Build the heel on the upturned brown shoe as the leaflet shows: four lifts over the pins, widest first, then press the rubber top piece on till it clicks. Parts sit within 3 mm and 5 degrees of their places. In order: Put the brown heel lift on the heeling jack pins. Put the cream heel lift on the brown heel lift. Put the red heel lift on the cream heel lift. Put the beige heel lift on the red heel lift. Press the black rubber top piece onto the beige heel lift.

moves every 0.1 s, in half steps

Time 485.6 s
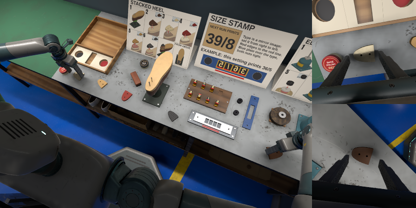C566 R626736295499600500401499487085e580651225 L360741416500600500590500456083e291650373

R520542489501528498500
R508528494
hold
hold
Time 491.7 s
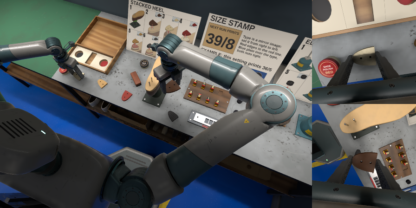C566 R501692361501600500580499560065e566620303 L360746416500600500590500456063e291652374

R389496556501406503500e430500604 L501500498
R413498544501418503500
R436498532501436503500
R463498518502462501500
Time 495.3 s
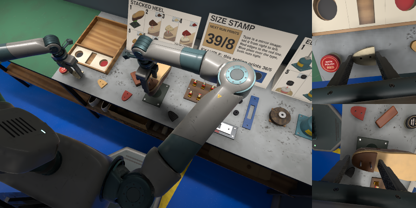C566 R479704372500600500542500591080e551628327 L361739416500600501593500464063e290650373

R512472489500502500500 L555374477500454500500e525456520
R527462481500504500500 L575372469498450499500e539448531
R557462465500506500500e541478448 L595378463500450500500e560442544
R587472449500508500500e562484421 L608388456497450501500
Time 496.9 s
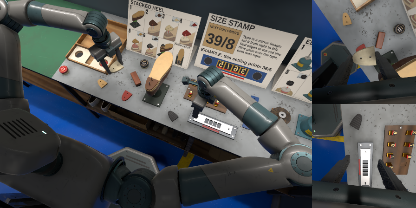C566 R537709339500600500554500584080e582638267 L441688386499600500571501570063e357613396

R503500497 L647490443501450498500
L646498443501452498500e657482480
L636510446501458498500e646490474
L619518453501468498500e628498473
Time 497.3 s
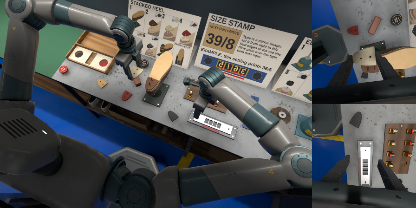C566 R537709339500600500555500584080e582638267 L462688378499600500552501586063e383609393

L591524463501480498500
L563524473
L534516485
hold
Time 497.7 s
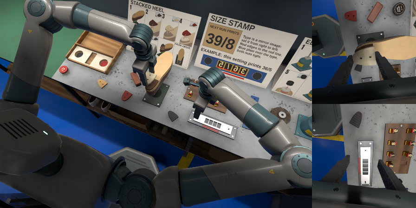C566 R537709339500600500555500584080e582638267 L479692372499600500541500591063e397611390

hold
hold
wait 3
R496498501
R494498500
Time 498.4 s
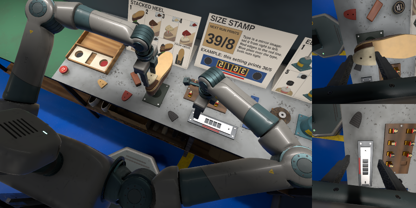C566 R537709339500600500555500584080e582638267 L479692372499600500541500591063e397611390

hold
hold
hold
L496502499
L496506499
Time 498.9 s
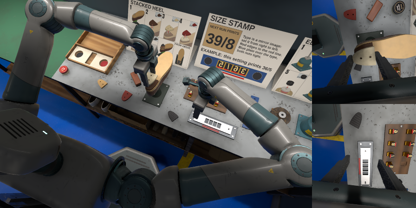C566 R537709339500600500555500584080e582638267 L479692372499600500541500591063e397611390

L496512501
L496516501501500498500
L496524499
L496530499
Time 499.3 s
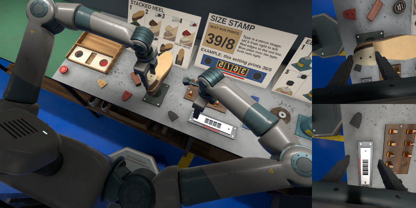C566 R537709339500600500555500584080e582638267 L479695372500600500541500591063e397613391

L497534497
L498534499
L498528499
L496520499
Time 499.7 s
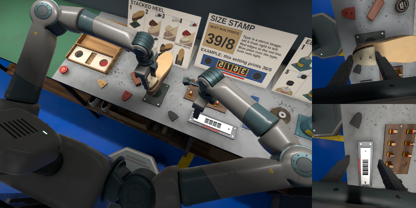C566 R537709339500600500555500584080e582638267 L479701372500600500541500591063e398616392

hold
hold
hold
hold
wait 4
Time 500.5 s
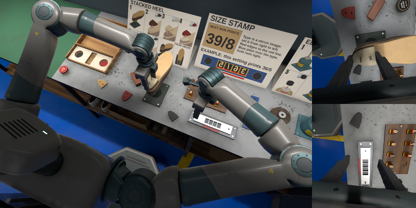C566 R537709339500600500555500584080e582638267 L479702372500600500542500591063e398617392

L496498499500500500515
L496496499
L496492499
R496494499 L496486499500502500500e501490496
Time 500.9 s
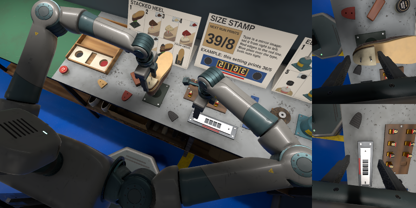C566 R537709339500600500555500584080e582638267 L479702372500600500542500591078e398617392

R494474500 L484472503500514500500
R484450503 L468460509500530500500
R462424513 L433458521500552500500
R436408524e480444557 L401464534500568500500
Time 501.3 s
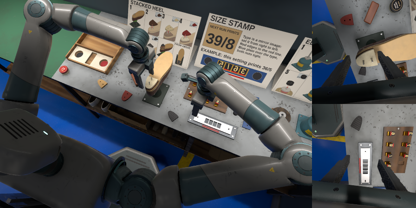C566 R534701340500600501555499584080e582635269 L473696374500600500558500581078e392614393

R408406534498500499500 L371476546500578500500
R386412542 L356488552500582500500e356518526
R370426548 L347500553500582500500e349528520
R361442551 L347508553499582502500e348532511
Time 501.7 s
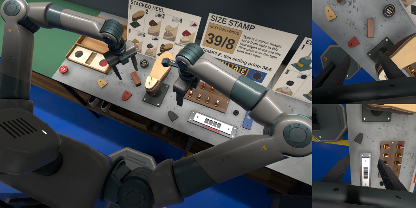C566 R516687348501600500555500584080e576624285 L449694383501600500589499546078e369617398

R354458553 L345514553501582503500e344540504
R351470554 L347516553501584503500e347544494
R349484556 L347520553502584501500e343550485
R349498554 L347524553499584502500e351548475
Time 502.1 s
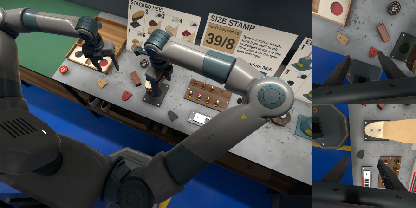C566 R491683357501600499555500584080e562614306 L424697393501600501600499500078e342624397

R351514554 L348526551499582502500
R354528553 L350528552499582502500
R358546552e392508613 L350530552502582501500
R365562550e392520605 L354532551502580501500
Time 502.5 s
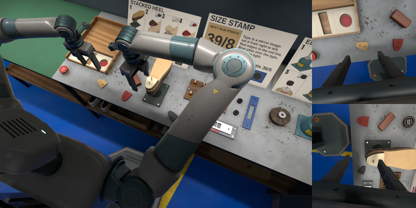C566 R470686365501600499555500584080e544612327 L402702400501600500592499460078e318632390

R374580547 L364532548502570501500
R384596542 L381530540499556502500
R403614537 L406524532499534502500
R417628531 L432516523
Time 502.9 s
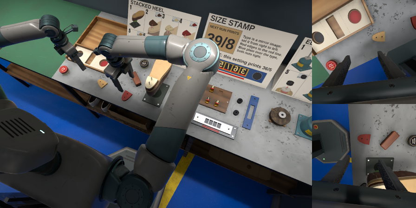C566 R448704374501600499555501584080e527619342 L380707409501600499572499430078e300639381

R436640524 L460508513
R450646518e446590546 L482502505
R467642511 L494500500502500501500
R481628507 L499498497
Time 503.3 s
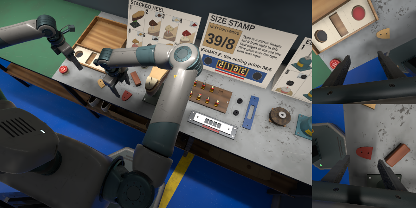C566 R440725377501600499555501584080e517634351 L376708410501600500571499429078e297641378

R491602501 Le502494501
R498576499502502501500
R501544498
hold
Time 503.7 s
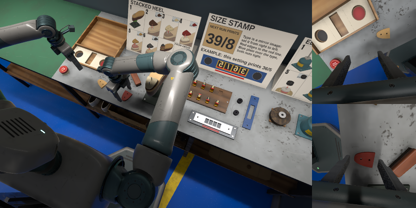C566 R438740377501600499555500583080e514643353 L376709410501600500571500429078e297640378

hold
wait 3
L503498497
R503498497 L506496495
R504498495
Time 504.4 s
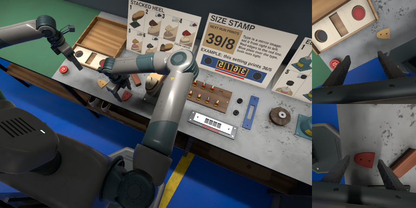C566 R438740377500600499555500583080e514644353 L376708410501600500571500429078e297640378

L505496497
hold
hold
hold
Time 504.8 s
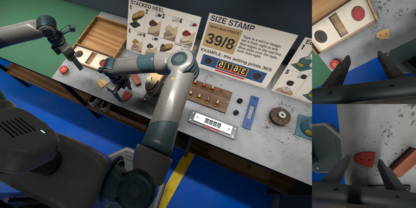C566 R439740377500600499555500583080e515644353 L377708410501600500571500429078e297640378

R501512498502500501500 L501498496
R501522498501498503497
R501530496
R503524499502500501492
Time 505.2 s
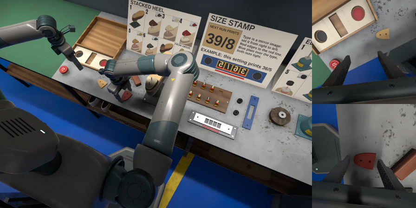C566 R439743377500600500555500584077e515646353 L377708410501600500571500429078e297640378

R503518499
hold
R501504498500500500500
hold
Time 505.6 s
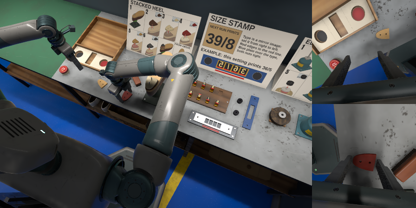C566 R439746377500600500555500584071e515647353 L376708410501600500571500429078e297640378

R501498498500500500479
hold
hold
hold
R501498496
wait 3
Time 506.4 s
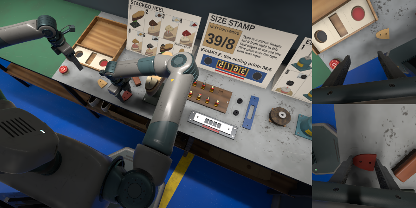C566 R439746377500600500555500584061e515647353 L377708410501600500571500429078e297640378

R503476497500498500500 L519506491
R508452496500496500500 L539520483499500502500
R516418497499494502500 L561542473
R526396496499492502500 L575566467
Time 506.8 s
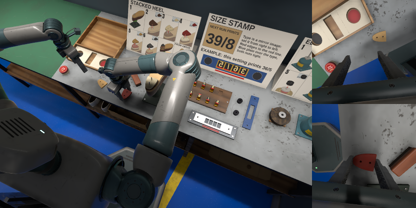C566 R440737377500600500553500585061e516644352 L383713407500600500571500429078e301640382

R537374495500492500500 L582588465
R544364493498492499500e542412467 L582604465e573538550
R550358493498492499500 L572606470
R557358491498490499500 L558600474
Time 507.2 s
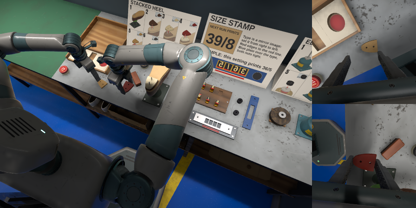C566 R446718376499600500549500587061e524629347 L395727403499600500571500429078e313646389

R564362489500490500500 L539584481
R573368489500492500500 L524564489
R588378487498492499500 L513538493
R601396485498492499500
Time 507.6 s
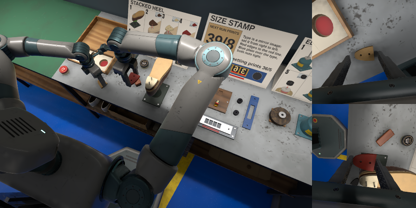C566 R460694375499600500544500590061e534618337 L400740401499600500571500429078e318652392

R607438485498492499500e573478433
R605480484
R586512487501496498500 L501498498
R561526492
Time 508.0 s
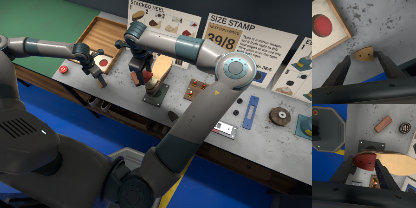C566 R476690373499600500541500591061e546616327 L400740401500600500571500429078e318653392

R535522494
hold
hold
hold
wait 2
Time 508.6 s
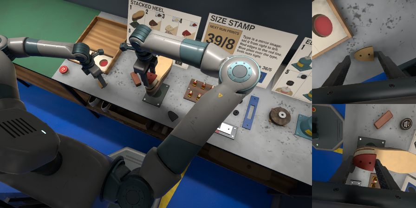C566 R479692372500600500541500591061e549618325 L400740401500600500571500429078e318653392

R501504498 L501510498500502500500
R499508497498502499500 L501520498502502501497
R499512497 L501526498
R499516497 L500524500503500499494
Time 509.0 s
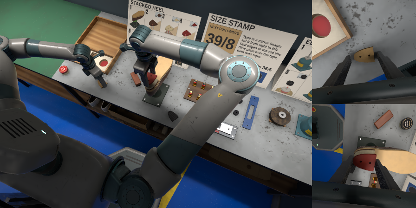C566 R479694373500600499542501591061e549618325 L400743401500600500570500429075e318654393

R501520498 L501516498501500498500
R501522496 L501510498500500500480
R501522498
R501522498
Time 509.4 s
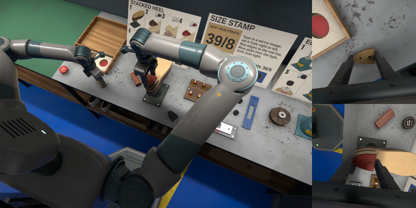C566 R479697372500600499542501591061e549621326 L400745401500600500570500429059e318655393

R501518498
R501514498
hold
hold
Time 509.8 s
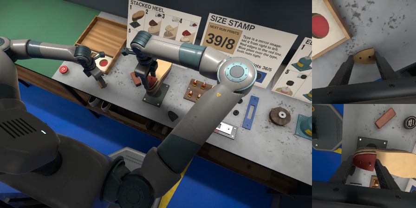C566 R479700373500600499542501591061e549622327 L400745401500600500570500429059e318655393

R501500498
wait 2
R501500498502500501515 L503476497500486500500e501482503
R501498498 L508450496500470500500
R501494498 L519412491500448500500
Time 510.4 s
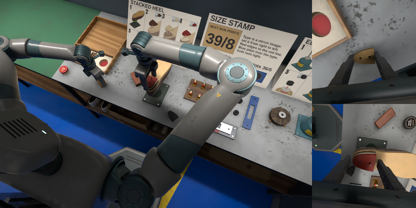C566 R479701373500600500542500591076e550623326 L400743401500600500575500433059e318653393

R501486496502502501500 L534388485500432500500
R507476490500518500500e505480491 L555374477500422500500
R520466481500538500500 L574372471499418502500
R545468464500564500500 L590376465499418502500
